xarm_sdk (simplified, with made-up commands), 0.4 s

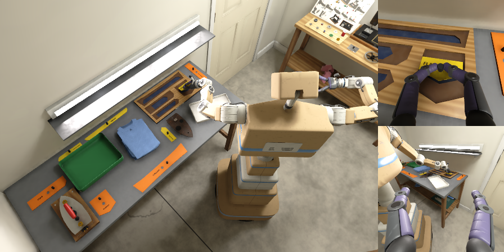R 369 -283 331, 10 98 -17, 99 -10 -4, 126, tips 0 -74 146, 0 74 147. L 565 538 55, 44 62 -64, 83 -56 2, 7, tips 0 11 145, 0 -13 146. Base. Camera -779 470 1684, 51 2 -86, 3 -100 0
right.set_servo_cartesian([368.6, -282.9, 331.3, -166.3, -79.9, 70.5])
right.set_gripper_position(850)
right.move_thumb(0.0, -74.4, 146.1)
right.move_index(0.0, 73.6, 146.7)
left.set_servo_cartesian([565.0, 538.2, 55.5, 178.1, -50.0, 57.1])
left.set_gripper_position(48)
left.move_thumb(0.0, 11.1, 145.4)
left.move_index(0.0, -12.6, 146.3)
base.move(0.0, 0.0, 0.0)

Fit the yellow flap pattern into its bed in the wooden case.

right.set_servo_cartesian([368.0, -283.0, 331.5, -166.6, -79.9, 70.9])
left.set_servo_cartesian([564.2, 538.1, 50.2, 178.0, -50.2, 57.3])
left.set_gripper_position(0)
left.move_thumb(0.0, -9.9, 134.3)
left.move_index(0.0, 21.3, 125.3)
base.move(0.1, -0.1, 0.0)
